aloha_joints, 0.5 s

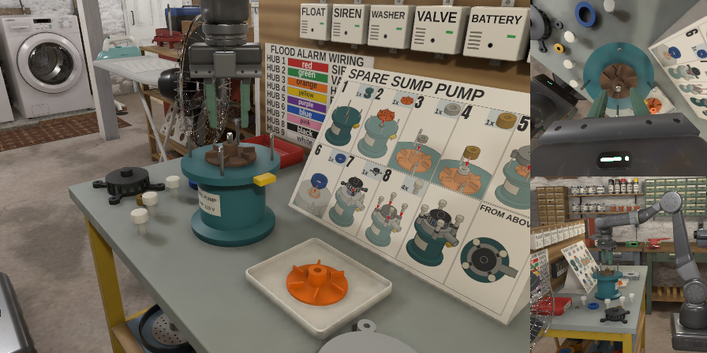R joints 8 23 73 0 84 -60, 524 -131 202, 0 0 -100, 79 -62 0, 41. Torso joints 382. Base. Camera 156 -691 396, 57 72 -41, 78 -62 -1
[0.139, 0.410, 1.273, 0.001, 1.461, -1.044, 0.37, 0.382, 0.000, 0.000, 0.000]

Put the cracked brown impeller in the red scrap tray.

[0.137, 0.415, 1.292, 0.001, 1.437, -1.041, 0.37, 0.382, 0.000, 0.000, 0.000]
